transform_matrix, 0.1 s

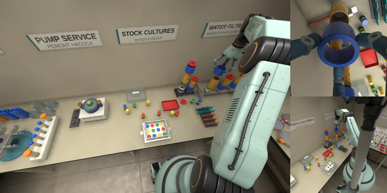R 522 -378 308, 0 0 -100, -62 79 0, 55, tips 0 -35 146, 31 17 146, -30 18 146. Base. Head -9 54. Camera 42 199 770, 58 -9 -81, -15 -99 0
matrix: -0.788 -0.616 0.004 0.522 -0.616 0.788 0.004 -0.378 -0.006 0.001 -1.000 0.308; gripper: 0.055; thumb: 0.000 -0.035 0.146; index: 0.031 0.017 0.146; middle: -0.030 0.018 0.146
base: 0.000 0.000 0.000
head: -0.150 0.950

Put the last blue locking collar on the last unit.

matrix: -0.788 -0.616 0.010 0.522 -0.616 0.788 0.004 -0.378 -0.011 -0.003 -1.000 0.309; gripper: 0.040; thumb: 0.000 -0.028 0.145; index: 0.021 0.012 0.144; middle: -0.020 0.013 0.144
